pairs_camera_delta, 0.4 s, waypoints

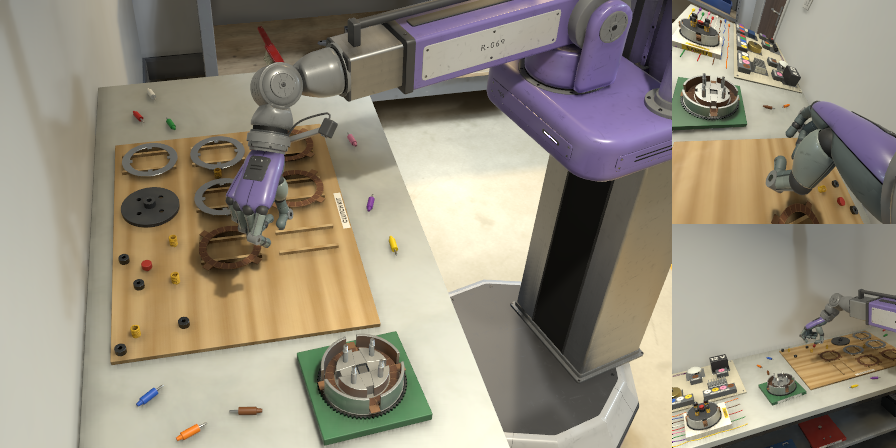R -95 23 1242, 14 81 57, -42 57 -71, 15, tips 17 24 104, 17 71 105, 6 36 87, -8 31 78, -18 32 70. Base. Camera 1847, 0 -74 -67

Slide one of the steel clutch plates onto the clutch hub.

position x=-71 y=-71 z=+80 rotation rx=+0.6 ry=+20.2 rz=+16.3 grip=+1 thumb thumb_x=+0 thumb_y=+0 thumb_z=+0 index index_x=+0 index_y=+0 index_z=+0 middle middle_x=+0 middle_y=+0 middle_z=+0 ring ring_x=+0 ring_y=+0 ring_z=+0 little little_x=+1 little_y=+1 little_z=+0 | base forward=+0 left=+0 turn_left=+0.0
